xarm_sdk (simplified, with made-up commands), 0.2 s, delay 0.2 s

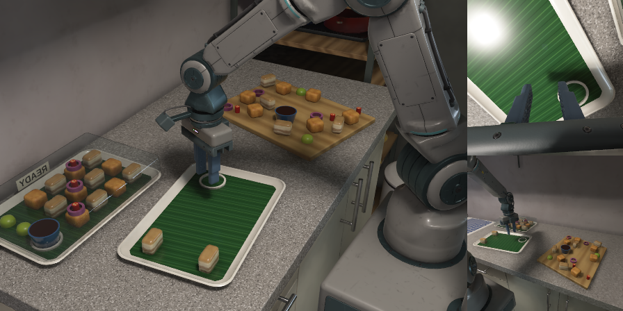R 468 144 78, 1 0 -100, 95 -31 1, 34. Camera -81 850 682, 48 -70 -53, -82 -57 0
arm.set_servo_cartesian([468.0, 143.9, 77.8, 179.6, 0.0, 71.8])
arm.set_gripper_position(264)

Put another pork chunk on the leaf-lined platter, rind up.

arm.set_servo_cartesian([470.6, 55.3, 77.6, 179.8, 0.2, 54.9])
